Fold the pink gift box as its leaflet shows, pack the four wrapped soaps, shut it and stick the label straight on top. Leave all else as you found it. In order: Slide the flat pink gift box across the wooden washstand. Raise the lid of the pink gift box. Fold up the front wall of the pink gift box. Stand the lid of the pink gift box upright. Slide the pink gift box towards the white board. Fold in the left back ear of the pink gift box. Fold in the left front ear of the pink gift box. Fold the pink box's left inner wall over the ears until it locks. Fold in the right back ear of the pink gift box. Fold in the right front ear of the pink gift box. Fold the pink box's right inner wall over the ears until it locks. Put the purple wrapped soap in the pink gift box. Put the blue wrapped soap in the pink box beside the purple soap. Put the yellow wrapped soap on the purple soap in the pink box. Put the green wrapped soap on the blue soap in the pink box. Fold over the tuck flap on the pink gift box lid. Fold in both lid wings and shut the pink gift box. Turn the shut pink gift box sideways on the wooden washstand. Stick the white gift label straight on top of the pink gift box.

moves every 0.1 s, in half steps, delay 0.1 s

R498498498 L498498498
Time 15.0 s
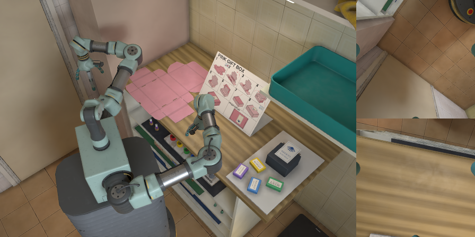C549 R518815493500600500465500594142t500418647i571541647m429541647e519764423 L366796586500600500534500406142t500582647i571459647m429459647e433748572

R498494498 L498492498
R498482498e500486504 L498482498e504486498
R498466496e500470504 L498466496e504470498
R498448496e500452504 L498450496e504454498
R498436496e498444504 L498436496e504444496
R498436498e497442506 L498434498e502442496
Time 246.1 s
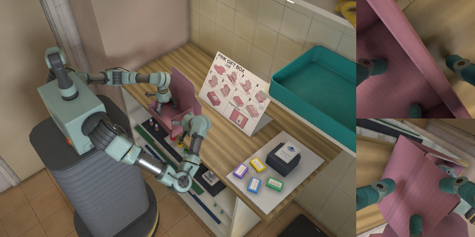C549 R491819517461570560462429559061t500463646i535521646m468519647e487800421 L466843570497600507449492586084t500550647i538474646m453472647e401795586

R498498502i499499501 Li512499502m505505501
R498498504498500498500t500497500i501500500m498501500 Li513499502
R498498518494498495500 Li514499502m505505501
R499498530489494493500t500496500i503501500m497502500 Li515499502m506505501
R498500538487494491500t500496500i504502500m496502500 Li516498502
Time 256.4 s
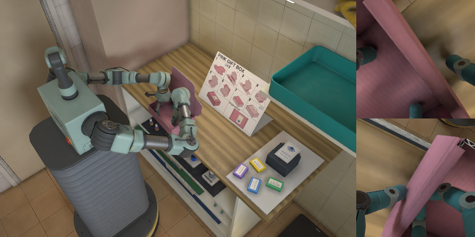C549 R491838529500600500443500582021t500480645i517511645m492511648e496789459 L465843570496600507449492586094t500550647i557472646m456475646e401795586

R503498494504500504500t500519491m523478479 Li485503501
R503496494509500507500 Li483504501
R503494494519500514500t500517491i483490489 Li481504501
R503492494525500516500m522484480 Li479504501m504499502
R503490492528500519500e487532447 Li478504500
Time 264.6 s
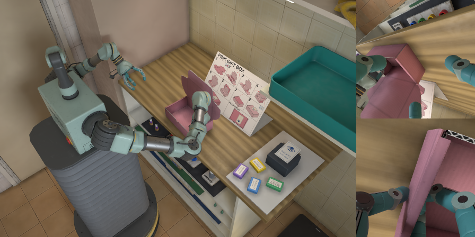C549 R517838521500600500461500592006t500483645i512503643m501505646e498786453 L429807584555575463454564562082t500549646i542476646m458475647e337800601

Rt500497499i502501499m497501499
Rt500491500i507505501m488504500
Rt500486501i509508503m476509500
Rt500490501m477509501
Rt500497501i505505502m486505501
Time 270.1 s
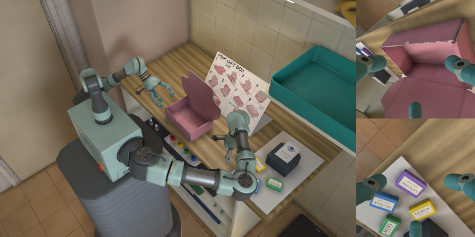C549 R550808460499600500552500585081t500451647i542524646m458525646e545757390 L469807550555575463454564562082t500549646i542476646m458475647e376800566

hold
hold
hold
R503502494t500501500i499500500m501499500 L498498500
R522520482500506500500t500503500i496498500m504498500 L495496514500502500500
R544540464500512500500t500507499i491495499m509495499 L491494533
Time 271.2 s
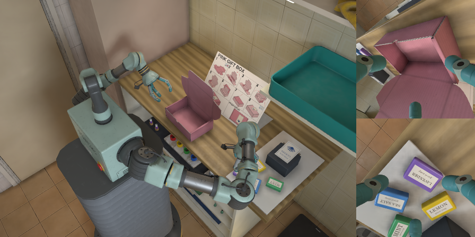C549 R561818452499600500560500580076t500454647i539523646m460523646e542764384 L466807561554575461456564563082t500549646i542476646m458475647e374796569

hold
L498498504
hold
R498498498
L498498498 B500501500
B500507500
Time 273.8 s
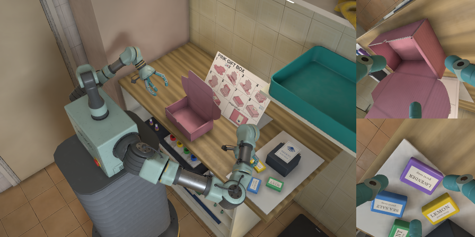C549 R561822454500600500563500578077t500453647i540523646m460523646e535772388 L461806571554574460458565564082t500549646i542476646m458475647e370795574

Re490542519
hold
hold
hold
R498510500
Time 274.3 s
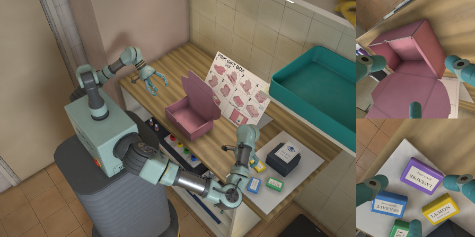C549 R561822454500600500563500578077t500453647i540523646m460523646e533779390 L461806570554574460458565564082t500549646i542476646m458475647e370795574

R496526500
R496546502
R494558501e481548514
R496564502
R496566500
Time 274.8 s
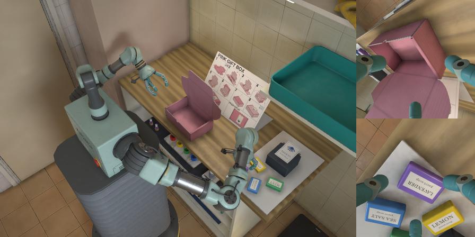C549 R560830454500600500563500578077t500453647i540523646m460523646e532784391 L461806570554574460458565564082t500549646i542476646m458475647e370795574

R498556500
R498546500
R498528500
hold
hold
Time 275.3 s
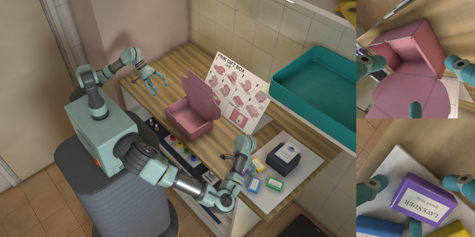C549 R560841455500600500563500578077t500453647i540523646m460523646e527792393 L461806571554574460458565564082t500549646i542476646m458475647e370795574

Rt500504500i496498500m504498500
Rt500505500
Rt500505500i496498500m504498500
Rt500505500i496498500m504497500
Rt500505500i496498500m504498500
Rt500505500i496498500m504498500
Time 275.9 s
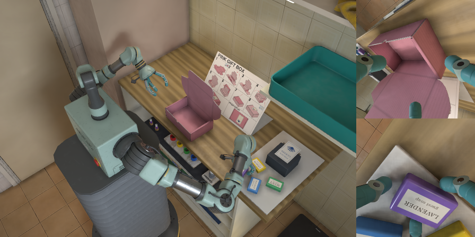C549 R560841455500600500563500578068t500458647i536521646m463521646e527792393 L461806570554574460458565564082t500549646i542476646m458475647e370795574

Rt500505500i496497500m504498500
Rt500506500i496497500m504498500
Rt500506500i496497500m504498500
Rt500506500i500501500m499500500
Rt500502499i497499499m502499499
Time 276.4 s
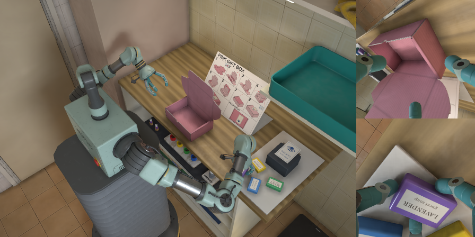C549 R560841455500600500563500578055t500467647i532518647m468518647e527792393 L461806571554574460458565564082t500549646i542476646m458475647e370795574

Rt500505498i492495498m508495498
Rt500508497i486491496m514492496
Rt500510496i485491495m516492495
Rt500510497i486493496
hold
Ri485494495
Rm514493496
hold
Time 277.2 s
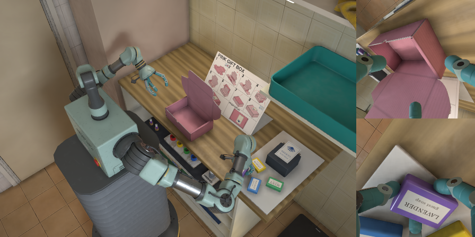C549 R560841455500600500563500578050t500470646i530516646m470517646e527792393 L461806570554574460458565564082t500549646i542476646m458475647e370795574

hold
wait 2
R498470498
R496442504m515494495
R484418525500502500500
R465418551500504500500e533456535
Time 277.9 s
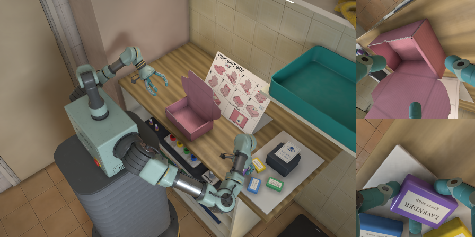C549 R560838455500600500563500578050t500470646i530517646m469517646e528790392 L461806570554574460458565564082t500549646i542476646m458475647e370795574

R444434579500508500500e531468559
R433452596500508500500e527478579
R425468607500510502500e522484590
R425472609500508502500e519486598
R423474611500510500500e514484604
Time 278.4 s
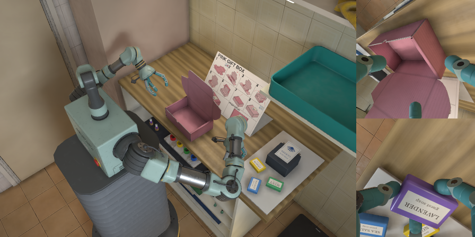C549 R550825470500600500566500575050t500470646i530517646m470517646e534783403 L461806571554574460458565564082t500549646i542476646m458475647e370795574

R425474609502508500500e510482607
R425472609502508500500e503480611
R425472609502508500500m516495495e497480612
R425478609500510500500e489482617
R425484611500510500500e481486619
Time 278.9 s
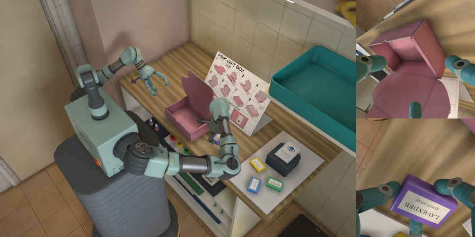C549 R534820494500600500571500570050t500470646i530517646m470518646e536778425 L461806571554574460458565564082t500549646i542476646m458475647e370795574

R427490612502510500500e471492620
R427494612502508500500e461496619
R427496612502508500500t500508497i484494495e453496618
R429496612502508500500e445494617
R429496612502510500500e437494617
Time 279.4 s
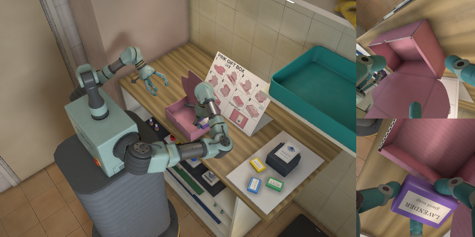C549 R518818518500600500576500565050t500471646i530517646m470518646e530776450 L461806571554574460458565564082t500549646i542476646m458475647e370795574

R429496610502510500500e429494614
R427496610502510500500e419492613
R429502608502508500500e411492608
R439524595502506500500e409506592
R451556574502506500500e413526570
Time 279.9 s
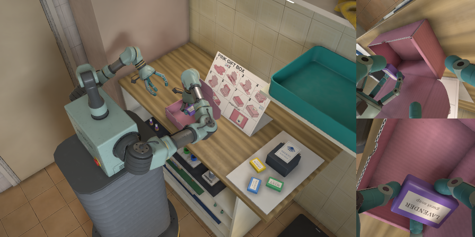C549 R502818542500600500580500560050t500471646i530517646m470518646e515774474 L461806571554574460458565564082t500549646i542476646m458475647e370795574

R470592541t500507498i484495495e428552537
R486610517
R498598498
R501568494
R501540494
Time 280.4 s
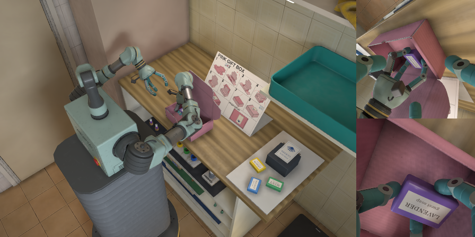C549 R496836553499600500582501557050t500471646i530517646m470518646e501782482 L461806571554574460458565564082t500549646i542476646m458475647e370795574

R500524496500500498500
hold
hold
R498498496
hold
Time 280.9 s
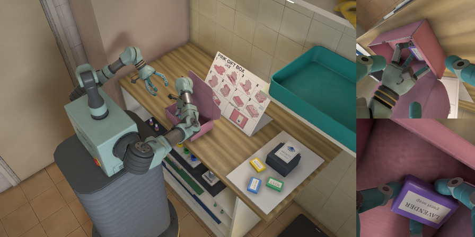C549 R496842553500600500582500558050t500471646i530517646m470518646e499785482 L460806571554574460458565564082t500549646i542476646m458475647e370795574

hold
hold
hold
R500494496
R501494494
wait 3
Rt500506498i483496495
R500500498t500505499i487496497m512496497
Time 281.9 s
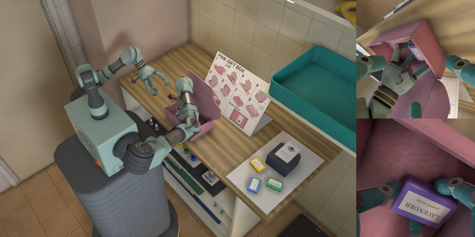C549 R496842552500600500582500557050t500471646i530517646m470518646e499785481 L461806571554574460458565564082t500549646i542476646m458475647e370795574

Rt500502499i496499499m504499499
Rt500499500i501500500m500501500
R498496496t500498500i502501500m499501500
Rt500497500i503501500m498501500
Rt500496500i503502500m497502500
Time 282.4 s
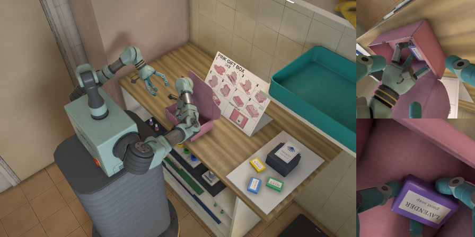C549 R496843553500600500582500558054t500469646i532518646m468519646e499785481 L461806571554574460458565564082t500549646i542476646m458475647e370795574

Rt500492500i505503500m495503500
Rt500493500i502501500m497501500
Rt500495500m499500500
hold
hold
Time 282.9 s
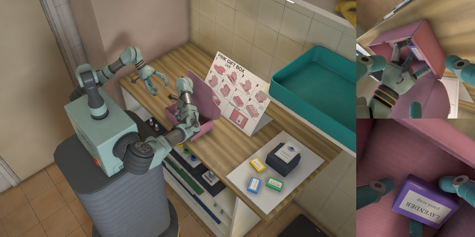C549 R496843552500600500582500558066t500460646i536521646m465521646e499786481 L461806571554574460458565564082t500549646i542476646m458475647e370795574

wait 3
R498494496
R498476496
R498454496
R500428498
R501410494t500495500i503502500m496502500
R507394485t500493500i505503500m495503500
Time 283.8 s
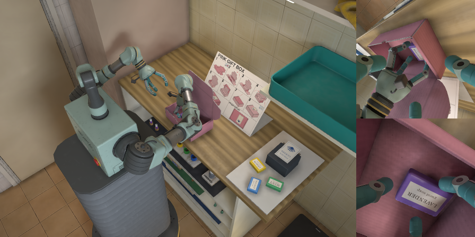C549 R496835552500600500582500558066t500460646i536520646m465521646e501783481 L461806571554574460458565564082t500549646i542476646m458475647e370795574

R517392465500496500500
R539418433500492500500
R557454403500488500500
R569484384500488502500m499500500
R572494378498486502500e576514397
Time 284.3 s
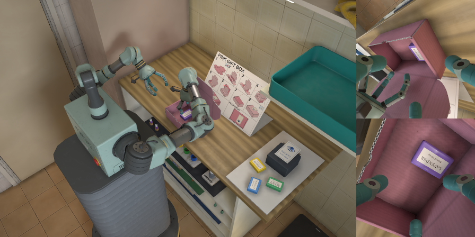C549 R503819541501600501579499561077t500453646i540523646m460524646e514774475 L460806571554574460458565564082t500549646i542476646m458475647e370795574

R572496376498486502500
R570498378498486500500
R570498378500486500500e555508385
R572498378500486500500e545510384
R572498378500486500500e535514385
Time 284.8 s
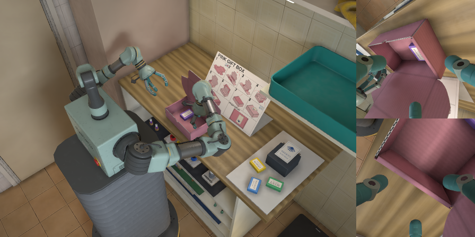C549 R518818516500600501572499569078t500453646i540523646m460523646e530776451 L461806571554574460458565564082t500549646i542476646m458475647e370795574

R574500378498488500500e527512384
R574504380498486500500e519514387
R576508381498486500500e513514389
R578510381500486500500e504516390
R578510381500486500500e498516393
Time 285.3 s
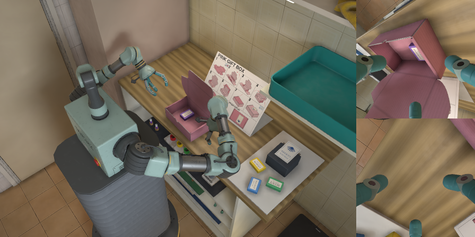C549 R535819491500600500565500576078t500453646i540523646m460523646e536779425 L461806571554574460458565564082t500549646i542476646m458475647e370795574

R578510381500488500500e492514399
R577512383498486500500e487514404
R577512383498488500500e484512412
R577512383498486498500e482512418
R575510383500486498500e479512424
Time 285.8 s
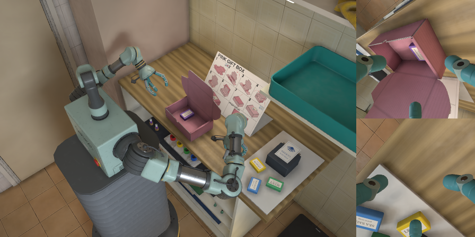C549 R552822467499600500557500582078t500453646i540523646m460523646e535782403 L461806571554574460458565564082t500549646i542476646m458475647e370795574

R575510383500486498500e476512431
R575510383500486500500e477508442
R573510384498488500500e478508452
R566510398498488500500
R552508419500490498500
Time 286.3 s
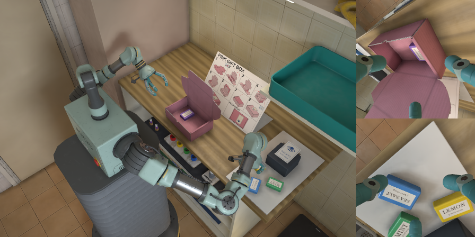C549 R569825442499600500549500587078t500453646i540523646m460523646e530784387 L461806570554574460458565564082t500549646i542476646m458475647e370795574

R533504449
hold
hold
R498496500498500500500
hold
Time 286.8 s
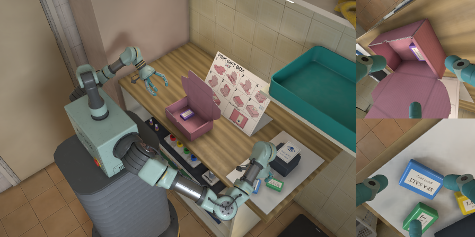C549 R575826434500600501545499589078t500453646i540523646m460523646e528785383 L461806570554574460458565564082t500549646i542476646m458475647e370795574

hold
R496508502
R492520503500498500500
R489536505
R489544505500498500500
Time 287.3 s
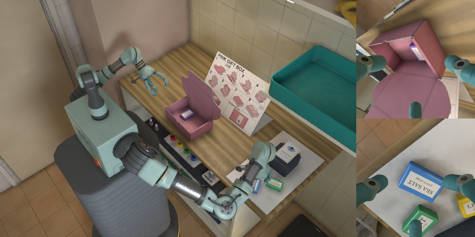C549 R574828434500600500545500589078t500453646i540523646m460523646e528785383 L461806570554574460458565564082t500549646i542476646m458475647e370795574

R492550503500498500500
R494550503e482542518
R496546502
R496536500
R498522498
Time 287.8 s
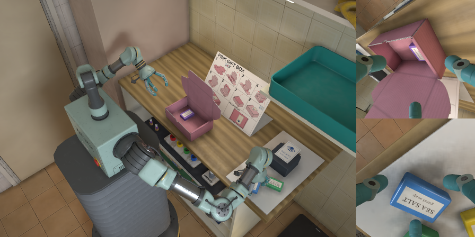C549 R573839435499600500544500590078t500453646i540523646m460523646e525793385 L461806570554574460458565564082t500549646i542476646m458475647e370795574

hold
hold
Rt500504500i496498500m504498500
Rt500505500
Ri496498500m504498500
Rt500505500i496498500m504498500
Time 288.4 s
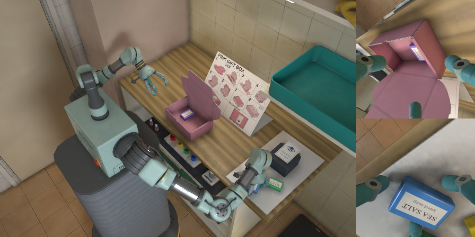C549 R573841435500600500544500590072t500456646i538522647m462522646e523795386 L461806570554574460458565564082t500549646i542476646m458475647e370795574

Rt500504500i496498500m504498500
Rt500504500i496497500m504497500
Rt500504500i496497500m504497500
Rt500504500i496497500m504497500
Rt500504500i496498500m504498500
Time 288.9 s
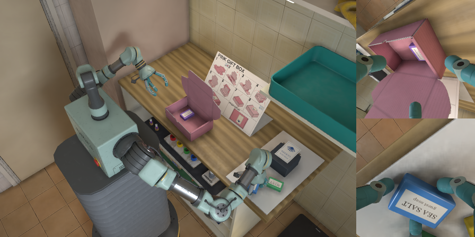C549 R573841435500600500544500590060t500462646i533519647m467519647e523794386 L461806570554574460458565564082t500549646i542476646m458475647e370795574

Rt500504500i495498500m500501500
Rt500501500i500501500m500501500
Rt500503499i494497498m506497498
Rt500507498i489494496m513493496
Rt500510497i485491495m516491495
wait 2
Ri486493496
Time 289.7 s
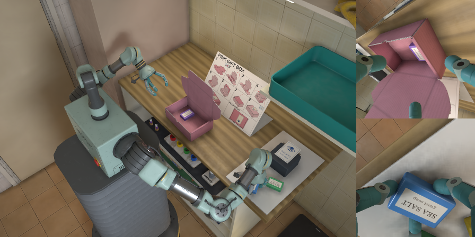C549 R573841435500600500544500590052t500467646i530516646m469517646e523795386 L461806570554574460458565564082t500549646i542476646m458475647e370795574

Rm514493496
hold
R498496500
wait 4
R498496502
hold
hold
Ri485494495
hold
hold
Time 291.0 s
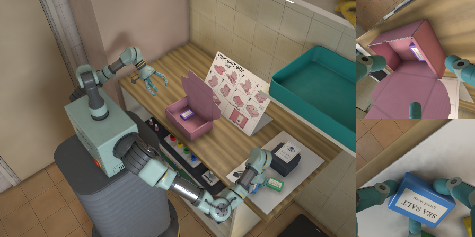C549 R573841435500600500544500590052t500467646i530516646m469517646e524794386 L461806570554574460458565564082t500549646i542476646m458475647e370795574

R498470500
R495442506
R481420526500504500500
R461420555500508500500
R442438583500512500500e529470533
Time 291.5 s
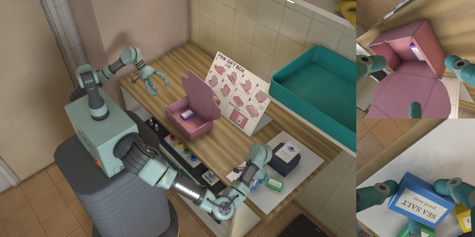C549 R571832438500600500545500589052t500467646i530517646m469517646e526790385 L461806570554574460458565564082t500549646i542476646m458475647e370795574

R430458602500514500500
R425474613502516500500
R423480615502516500500m515494496
R423480615502518500500e524490581
R423480613500518502500e522490590
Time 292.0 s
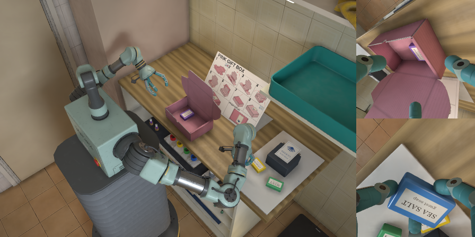C549 R557825459500600500554500584052t500467646i530517646m469517646e532784394 L461806571554574460458565564082t500549646i542476646m458475647e370795574

R423478613500518502500e519490598
R423478613500516500500e516486602
R423480613502516500500e512484606
R423480613502516500500e506484609
R423480613502518500500e499482612
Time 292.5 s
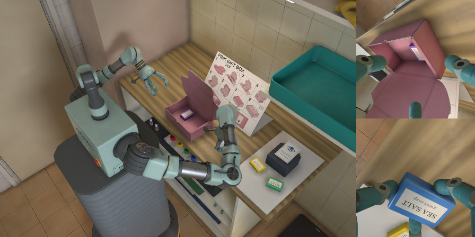C549 R540821484500600500564500577052t500467646i530517646m469517646e536781414 L461807571554574460458565564082t500549646i542476646m458475647e370795574

R423480613502518500500e493482618
R425484613500516500500e484484621
R427488614500516500500e474488622
R427492616500516500500e464492623
R429494616502516500500e456492620
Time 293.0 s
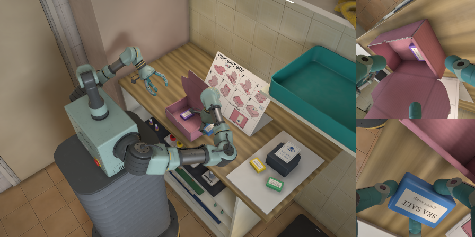C549 R524818508500600499573501568052t500467646i530517646m469517646e534777438 L461806571554574460458565564082t500549646i542476646m458475647e370795574

R429496616502516500500e446496619
R431502612502516500500
R440526599502514500500
R452558578502512500500
R472594544e434572540
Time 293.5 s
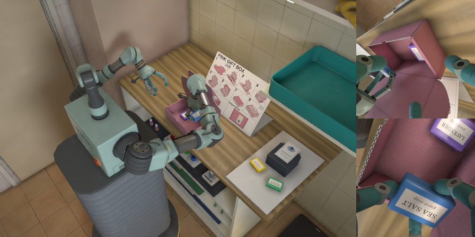C549 R510820532500600499581500559052t500467646i530517646m469517646e523776463 L460806571554574460458565564082t500549646i542476646m458475647e370795574

R486612517e441586512
R498600498
R501570494
R500538496m516494495
R498524498
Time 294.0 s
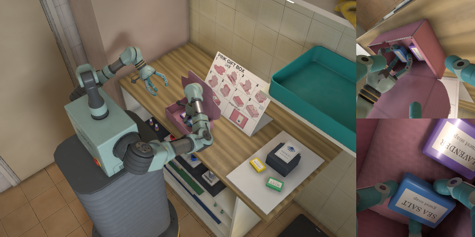C549 R507840537500600500582501557052t500467646i530517646m469517646e512790467 L461806571554574460458565564082t500549646i542476646m458475647e370795574

hold
R498504496
hold
hold
hold
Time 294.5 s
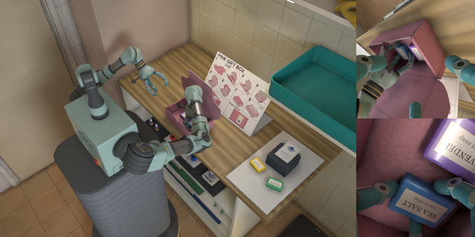C549 R507843537500600500582500557052t500467646i530517646m469517646e511792466 L460806571554574460458565564082t500549646i542476646m458475647e370795574

hold
hold
R500496496
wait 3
Re512480503
Re522468504
Re528456503
hold
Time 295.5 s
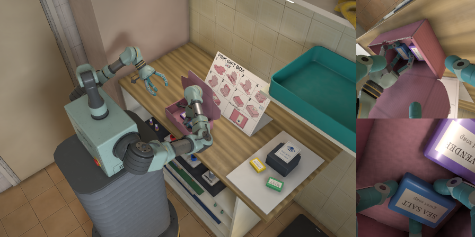C549 R507842536500600500582500558052t500467646i530517646m469517646e513790466 L461806571554574460458565564082t500549646i542476646m458475647e370795574

hold
hold
Ri485495495
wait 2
R498498496t500505499i492497498m509497498
Rt500501500i499499500m501500500
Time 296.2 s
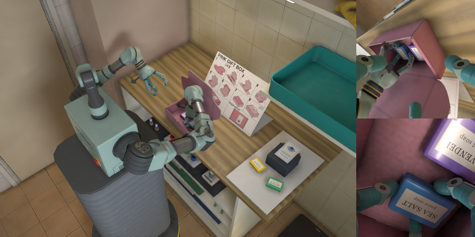C549 R507843536500600500582500557052t500467646i530517646m469517646e515786466 L461806571554574460458565564082t500549646i542476646m458475647e370795574

Rt500498500i501500500m499501500
Rt500497500i502501500m498501500
Rt500496500i503502500m497501500
R500496498t500494500i505503500m495503500
R500478498t500494500m496502500
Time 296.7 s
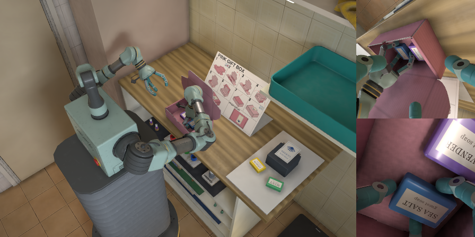C549 R507843536500600500582500557060t500463646i533519647m466519647e515786466 L461806571554574460458565564082t500549646i542476646m458475647e370795574

R500456498
R500426498
R501408494t500495501i504503500m497502500
R505394486500498500500t500494501i504503500m496503500
R513394473500496500500
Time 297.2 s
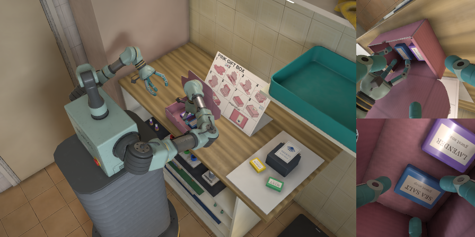C549 R507831536500600500582500557072t500456647i538522647m462521646e518780466 L461806571554574460458565564082t500549646i542476646m458475647e370795574

R524420454500482500500t500498500i502501500
R537452431500470500500
R547482412498458500500
R554492399500454500500e543514412
R558496393500454500500e539520403
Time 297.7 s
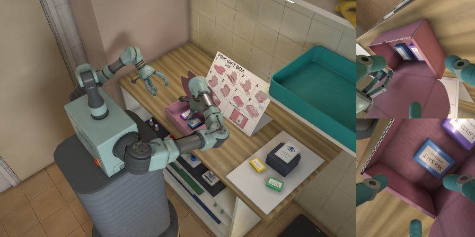C549 R513818526500600500573499569078t500453647i540523647m460523646e528770458 L460806571554574460458565564082t500549646i542476646m458475647e370795574

R560498393500454500500e534522401
R564498396498454500500e527518402
R568500400498454500500e519520405
R575502409498454500500
R584506420500454500500
